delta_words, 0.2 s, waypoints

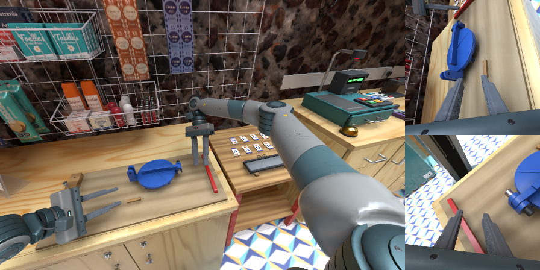R -6 505 510, 5 75 -66, -81 41 41, 42. L -308 504 339, 37 56 74, 29 69 -66, 38. Base. Camera 583, 0 57 82, 100 0 0

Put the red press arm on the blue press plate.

R right 14 down 5 near 12 tipaway 5 ccw 16 tipleft 9 L left 45 down 6 near 20 tipaway 3 ccw 11 tipright 15 B500500500
